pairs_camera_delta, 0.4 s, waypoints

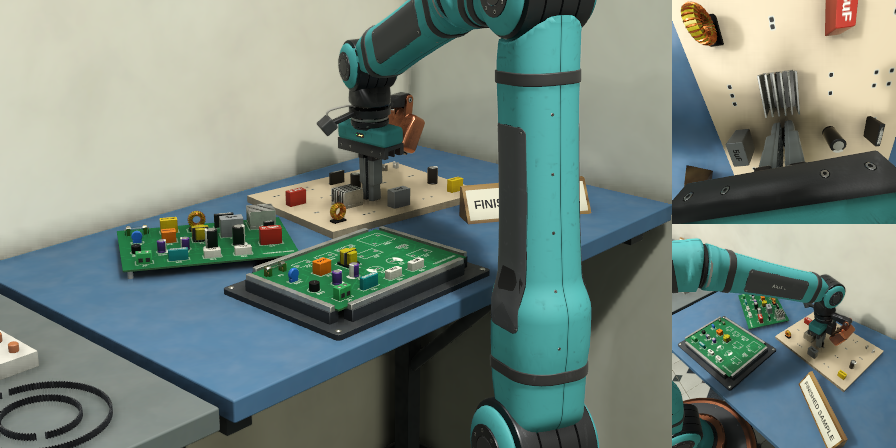R 61 -54 1920, 3 94 34, -70 -23 68, 5. Base. Camera 601, -1 -95 -33

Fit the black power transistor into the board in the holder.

position x=-3 y=+3 z=-1 rotation rx=+10.1 ry=+3.3 rz=-9.7 grip=-5 | base forward=+0 left=+0 turn_left=+0.0
